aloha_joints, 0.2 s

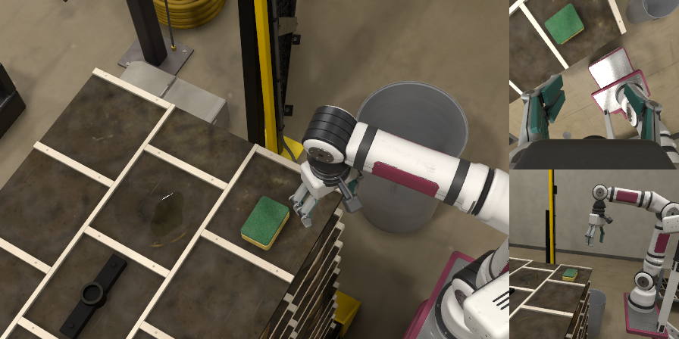R joints 26 -11 33 95 4 94 37, 573 76 1338, 1 -3 -100, -51 -86 2, 92. Torso joints 431. Camera 299 632 2621, 29 -38 -88, -86 -51 -7
[0.459, -0.192, 0.580, 1.656, 0.072, 1.636, 0.651, 0.77, 0.431]

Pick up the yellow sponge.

[0.474, -0.145, 0.631, 1.667, 0.044, 1.577, 0.835, 0.77, 0.431]
